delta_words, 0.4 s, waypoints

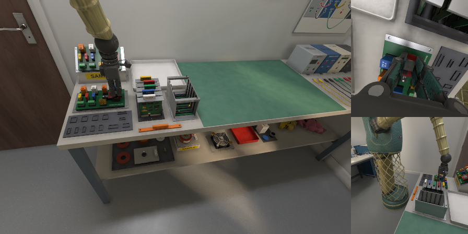R -243 515 658, 0 100 -1, 23 -1 -97, 23. Base. Camera 580, 6 71 70, 100 -9 0

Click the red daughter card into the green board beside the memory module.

R down 26 tipaway 0 close 10 B500500500
